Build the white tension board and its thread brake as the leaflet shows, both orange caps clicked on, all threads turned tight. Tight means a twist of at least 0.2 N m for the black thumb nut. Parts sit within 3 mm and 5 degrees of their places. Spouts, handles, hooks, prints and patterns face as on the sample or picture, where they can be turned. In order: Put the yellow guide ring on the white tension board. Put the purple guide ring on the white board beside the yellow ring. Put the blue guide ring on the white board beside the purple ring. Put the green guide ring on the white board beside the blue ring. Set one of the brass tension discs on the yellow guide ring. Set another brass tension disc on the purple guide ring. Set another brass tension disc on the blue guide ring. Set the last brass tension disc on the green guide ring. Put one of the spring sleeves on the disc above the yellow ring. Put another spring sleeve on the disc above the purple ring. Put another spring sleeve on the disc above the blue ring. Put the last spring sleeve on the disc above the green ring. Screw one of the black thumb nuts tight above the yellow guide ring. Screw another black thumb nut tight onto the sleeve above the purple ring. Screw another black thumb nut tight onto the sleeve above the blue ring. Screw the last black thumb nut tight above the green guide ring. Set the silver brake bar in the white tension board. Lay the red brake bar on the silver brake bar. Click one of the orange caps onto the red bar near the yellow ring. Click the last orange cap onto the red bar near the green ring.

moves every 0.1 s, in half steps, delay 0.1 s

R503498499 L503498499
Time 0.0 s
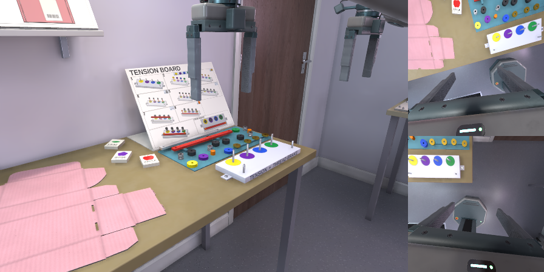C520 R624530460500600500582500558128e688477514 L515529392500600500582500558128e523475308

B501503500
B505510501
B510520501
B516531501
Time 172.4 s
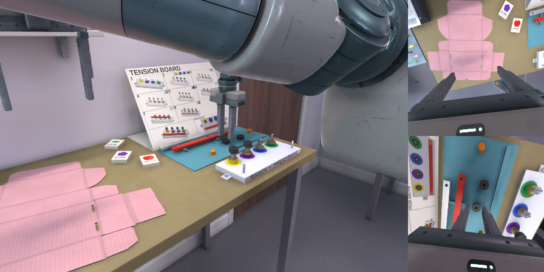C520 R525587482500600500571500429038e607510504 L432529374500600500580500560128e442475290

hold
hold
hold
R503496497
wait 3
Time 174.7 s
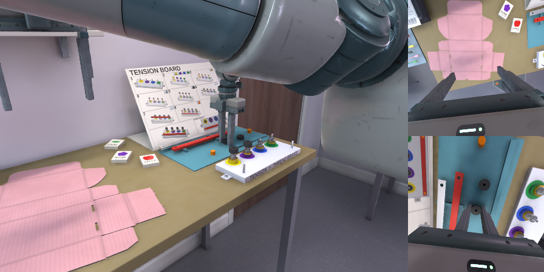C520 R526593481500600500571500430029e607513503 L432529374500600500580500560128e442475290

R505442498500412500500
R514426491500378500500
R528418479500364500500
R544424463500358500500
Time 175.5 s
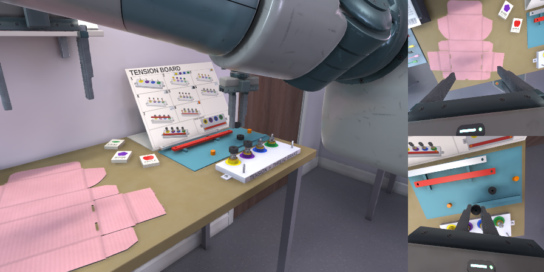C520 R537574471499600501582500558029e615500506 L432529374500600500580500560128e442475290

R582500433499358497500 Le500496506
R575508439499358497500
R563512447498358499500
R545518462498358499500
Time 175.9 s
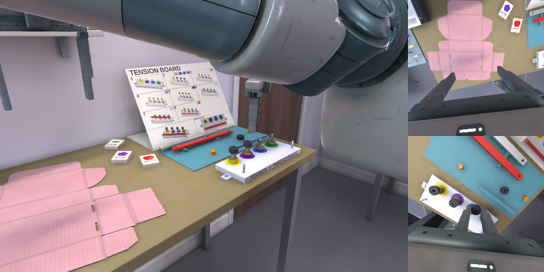C520 R548575462500600501524500597029e620499507 L432529374500600500580500560128e442475290

R528518479500364500500
R513512490500402500500
R506506496500446500500
hold
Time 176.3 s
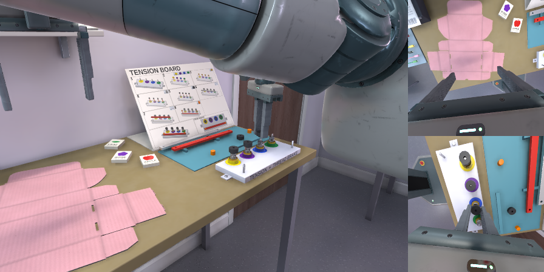C520 R553578458500600500454500589029e622501507 L432529374500600500580500560128e442475290

R503498499
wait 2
R503504499
R503510499500498500500
R503518497
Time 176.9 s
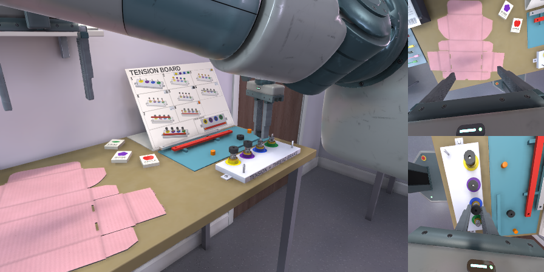C520 R553578458500600500453500588029e622501507 L432529374500600500580500560128e442475290

R503518499500504500500
R503514499502544501500
R503506499502590501500e498512499
R503502499500626500500
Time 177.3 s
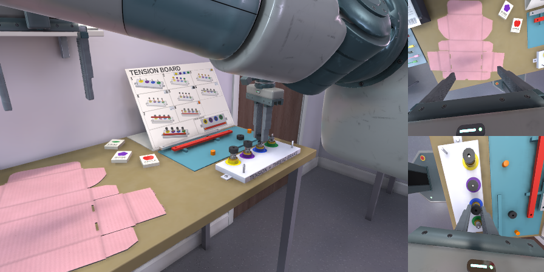C520 R553581458500600500462500593029e621504507 L432529374500600500580500560128e442475290

R503502499500642500500
R503502499500646500500e499518497
R503502499500648500500
R503502499500648500500
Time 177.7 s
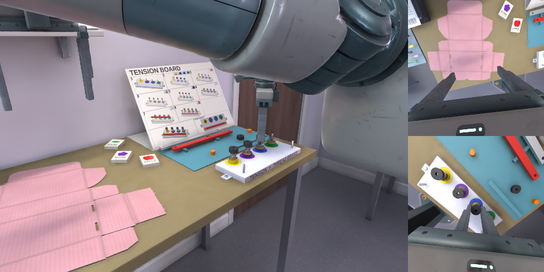C520 R553581458500600500538500592029e622506507 L432529374500600500580500560128e442474290

R503502499500648500500e499518497
R503502499500648500500
R503502499500648500500
R503502499500648500500
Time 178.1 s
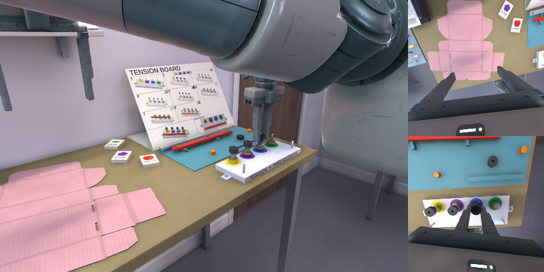C520 R553581458500600500590500543029e622508507 L432529374500600500580500560128e442474290

R503502499500648500500e499520497
R503502499500648500500
R503502499500648500500
R503502499500648500500e501518498
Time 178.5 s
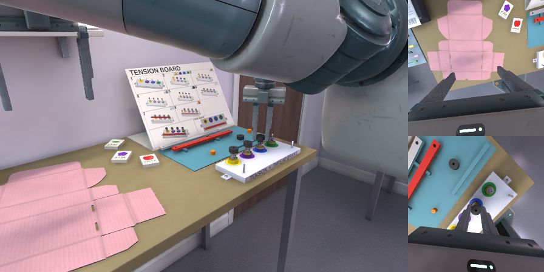C520 R553581458500600500593500462029e622511507 L432529374500600500580500560128e442475290

R503502499500648500500
R503502499500648500500
R503502499500650500500
R503502499500650500500
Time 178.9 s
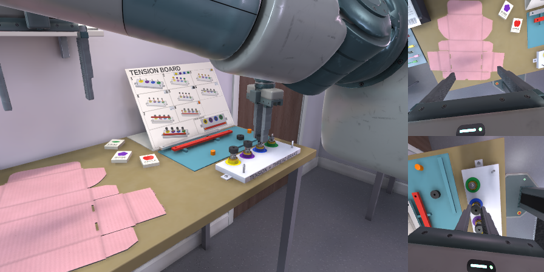C520 R553581458500600500524500403029e623515506 L432529374500600500580500560128e442475290

R503502499500648500500e500522496
R503502499500648500500
R503502499500648500500
R503502499500648500500e500522496
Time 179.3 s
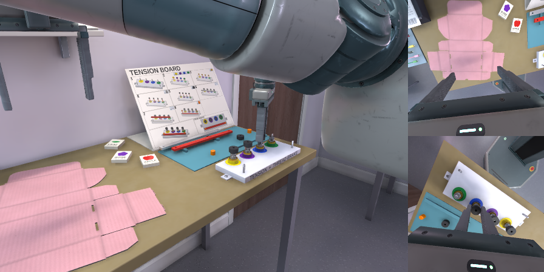C520 R553581458500600500453500412029e623517506 L432529374500600500580500560128e442474290

R503502499500648500500
R503502499500648500500
R503502499500648500500e501522496
R503502499500648500500
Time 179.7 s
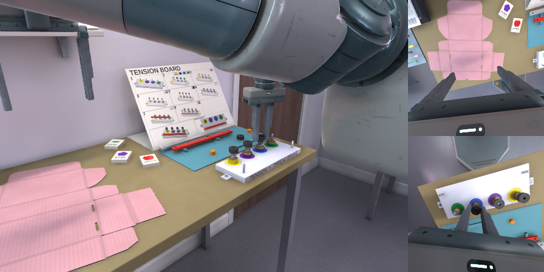C520 R553581458500600500403500476029e623521505 L432529374500600500580500560128e442474290

R503502499500640500500
R503502499500602500500
R503502499500558500500
hold
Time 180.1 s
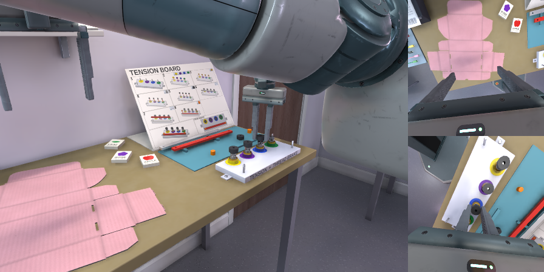C520 R553581458500600500414500551029e623524504 L432529374500600500580500560128e442475290

hold
hold
hold
R503502499500500500510
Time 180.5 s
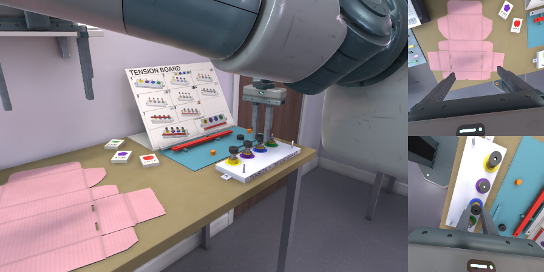C520 R553581458500600500419500559029e623525504 L432529374500600500580500560128e442475290

R503502499500500500508
hold
R503498499
R503498499500474500500
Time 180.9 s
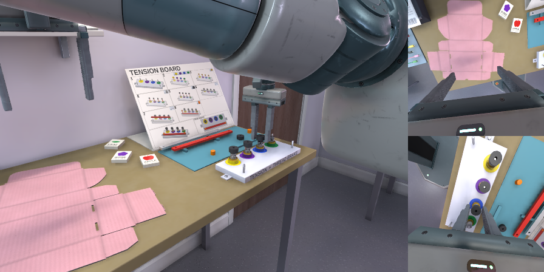C520 R553581458500600500419500559037e623525504 L432529374500600500580500560128e442475290

R503498499500430500500
R503498499499388502500e500478504
R502498501499364502500
R502496501499356502500
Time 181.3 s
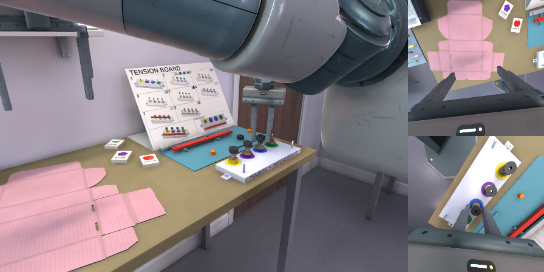C520 R553581458500600500403500523037e623524504 L432529374500600500580500560128e442475290

R503498499500354500500
R503498499500354500500
R503498499500354500500e498474506
R503498499500354500500
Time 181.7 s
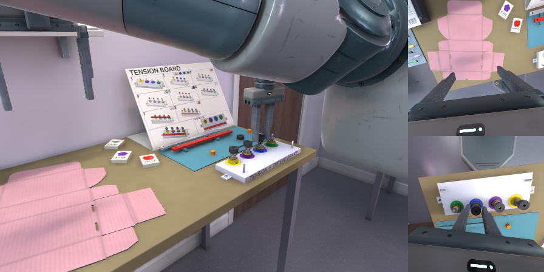C520 R553581458500600500424500435037e623519505 L432529374500600500580500560128e442475290

R502498501500354500500
R503498499500352500500
R503498499499352502500
R503498499499352502500e499480502
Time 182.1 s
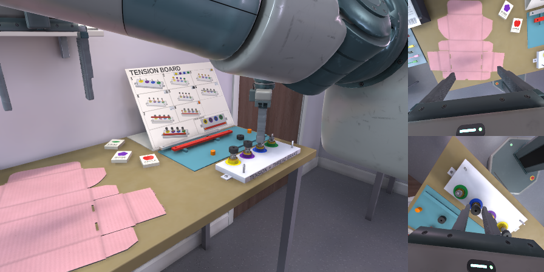C520 R553581458500600500497500400037e622516506 L432529374500600500580500560128e442475290

R502498501500354500500
R502498501500354500500
R502498501500354500500
R503498499500354500500e497482501
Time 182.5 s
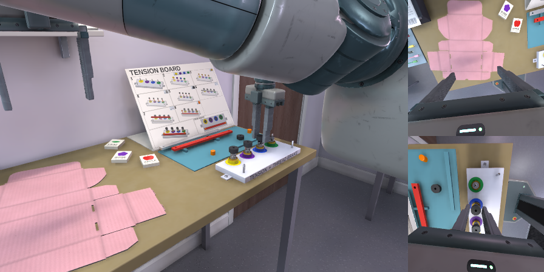C520 R553581458500600500564500424037e622513506 L432529374500600500580500560128e442475290

R503498499500354500500
R503498499500352500500
R503498499500352500500
R503498499500352500500e497478503
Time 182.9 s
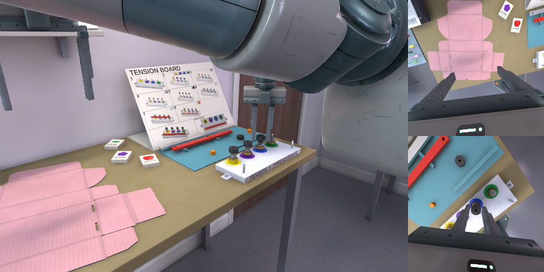C520 R553581458500600500600500507037e622510507 L432529374500600500580500560128e442474290

R504500500500354500500
R502498501500354500500
R502498501500354500500
R502498501500354500500e497480501
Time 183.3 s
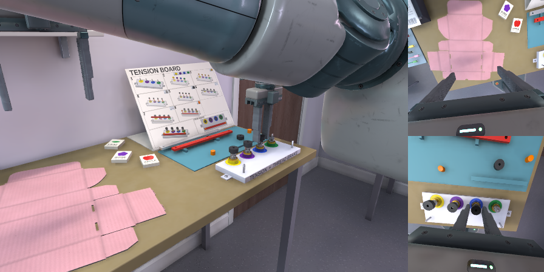C520 R553581458500600500570500572037e622507507 L432529374500600500580500560128e442475290

R503498499500354500500
R503498499500352500500
R503498499500352500500
R503498499502378501500
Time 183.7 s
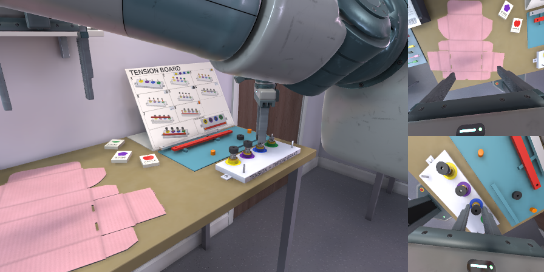C520 R553581458500600500483500599037e621504507 L432529374500600500580500560128e442475290

R503498499502422501500
hold
hold
R504498501500498500464
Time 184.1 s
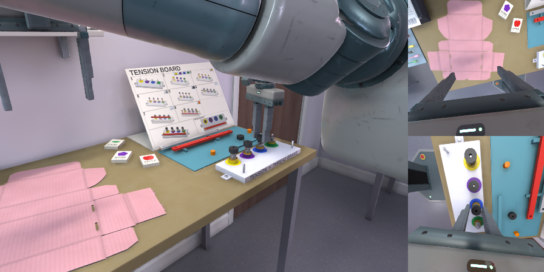C520 R553581458500600500451500587037e621503507 L432529374500600500580500560128e442475290

hold
hold
R503498499
R503498499500526500500
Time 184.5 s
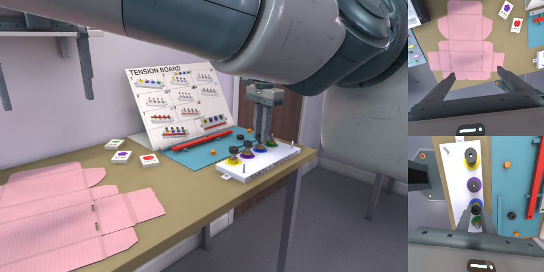C520 R553581458500600500450500587027e621503507 L432529374500600500580500560128e442475290

R503498499500570500500e498506499
R503498499500612500500
R503498499500636500500
R503498499500644500500e502510501
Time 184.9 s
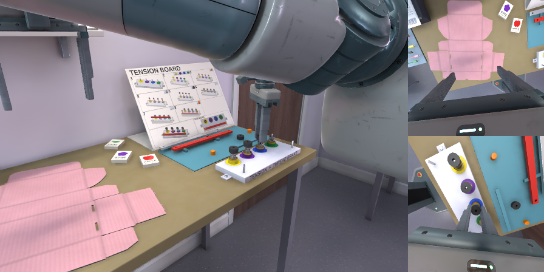C520 R553581458500600500498500600027e621505507 L432529374500600500580500560128e442475290

R503498499500646500500
R503498499500648500500
R503498499500648500500
R503498499499648502500
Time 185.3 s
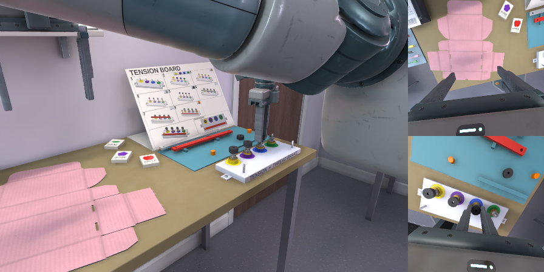C520 R553581458500600500565500576027e621506507 L432529374500600500580500560128e442475290

R503498499499646502500e504514500
R503498499499646502500
R503498499500646500500
R503498499500648500500
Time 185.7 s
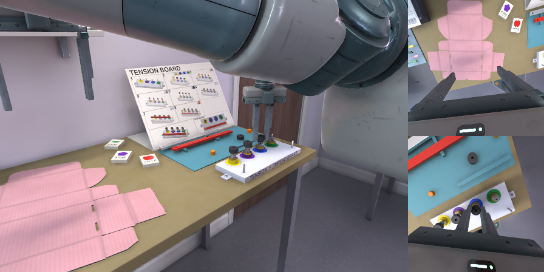C520 R553581458500600500600500502027e622509507 L432529374500600500580500560128e442475290

R503498499500648500500
R503498499502648501500
R503498499502646501500e501516498
R503498499502646501500
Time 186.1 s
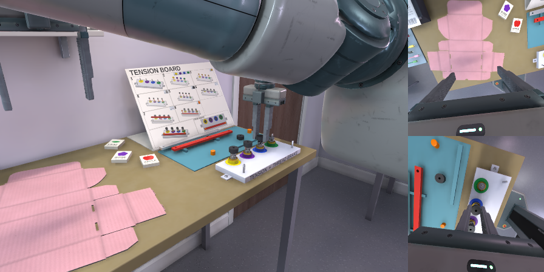C520 R553581458500600500560500420027e622513506 L432529374500600500580500560128e442475290

R503498499502646501500
R503498499502646501500
R503498499502646501500e499518497
R503498499502648501500
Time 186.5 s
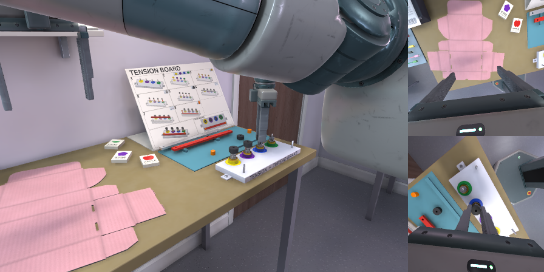C520 R553581458500600500492500400027e623515506 L432529374500600500580500560128e442475290

R503498499500648500500
R503500499500648500500
R503500499500646500500e498518495
R503500499500646500500
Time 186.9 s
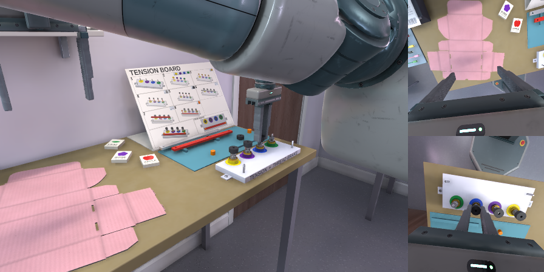C520 R553581458500600500415500448027e623520505 L432529374500600500580500560128e442475290

R503498499500646500500
R503498499500648500500
R503498499500648500500
R503498499500622500500e497514497
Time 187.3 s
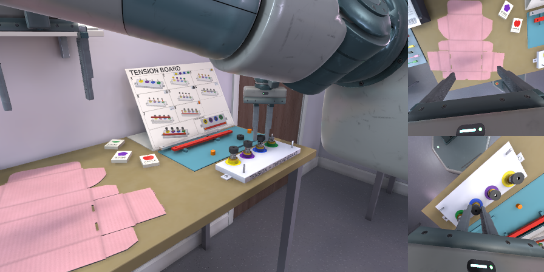C520 R553581458500600500402500518027e623522505 L432529374500600500580500560128e442475290

R503498499500578500500
hold
hold
hold
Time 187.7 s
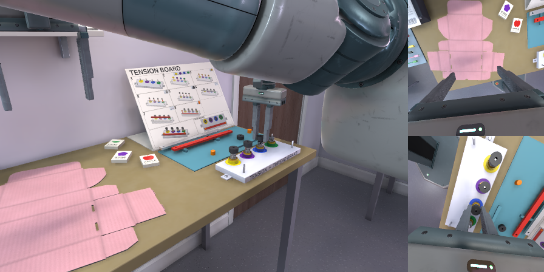C520 R553581458500600500419500559027e623524504 L432529374500600500580500560128e442475290

hold
R503498499500500500510
hold
hold
hold
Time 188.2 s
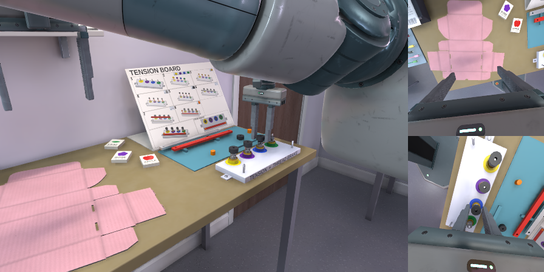C520 R553581458500600500419500559037e623524504 L432529374500600500580500560128e442475290

R502500501500492500500
R502500501500454500500
R503500499500408500500
R503498499500372500500
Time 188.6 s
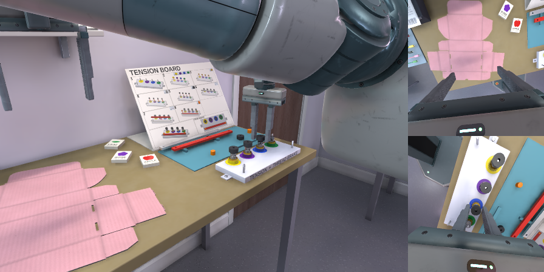C520 R553581458500600500409500541037e623523505 L432529374500600500580500560128e442475290

R504498500500358500500
R504498500499354502500e503478503
R503498499499354502500
R502498501500354500500
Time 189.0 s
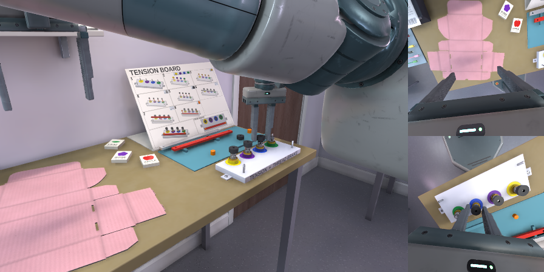C520 R553581458500600500404500472037e623521505 L432529374500600500580500560128e442475290

R503500499500354500500
R502498501500354500500e500474506
R503498499500352500500
R502498501500352500500
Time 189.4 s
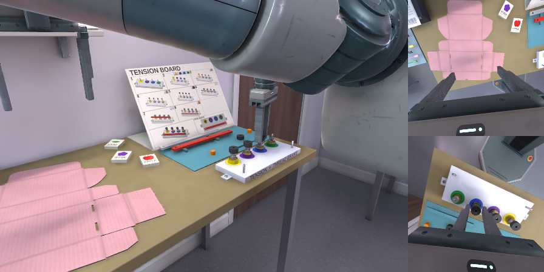C520 R553581458500600500456500410037e623518506 L432529374500600500580500560128e442474290

R503498499500352500500
R503498499500354500500
R503498499500354500500e497482501
R503498499500354500500
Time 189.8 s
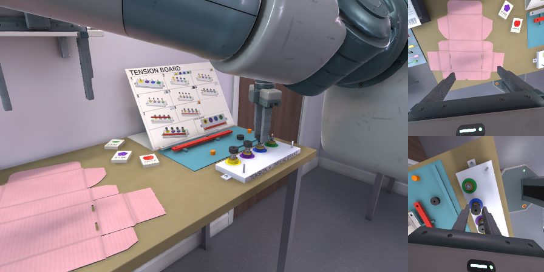C520 R553581458500600500538500407037e622514506 L432529374500600500580500560128e442475290

R502498501500354500500
R503500499498354499500
R503500499498352499500e497482501
R502498501500352500500
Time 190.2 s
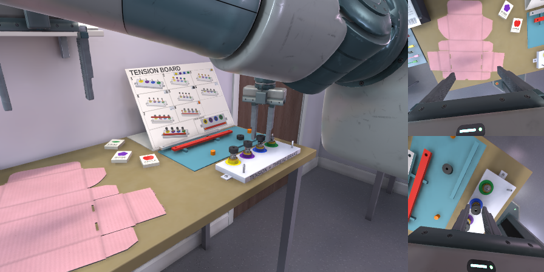C520 R553581458500600500597500476037e622511507 L432529374500600500580500560128e442474290

R502498501500352500500
R503498499500354500500
R503498499500354500500e499478504
R503498499500354500500
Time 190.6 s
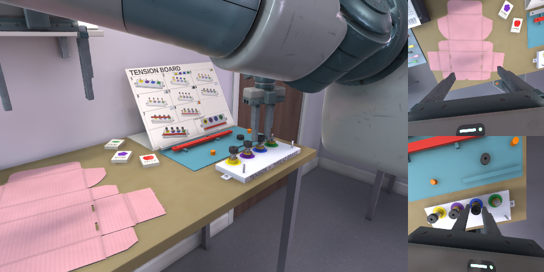C520 R553581458500600500588500547037e622509507 L432529374500600500580500560128e442474290

R503498499500354500500
R503498499500352500500
R503498499500352500500
R503500499500352500500e497484501
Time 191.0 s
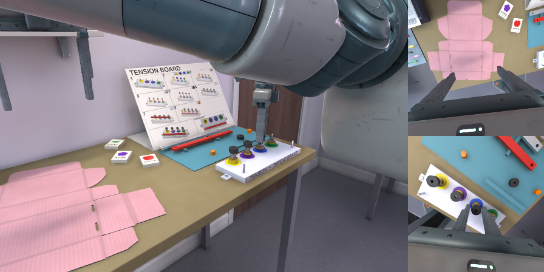C520 R553581458500600500524500597037e622505507 L432529374500600500580500560128e442475290

R502498501500362500500
R502498501500400500500
hold
R503500499500480500500
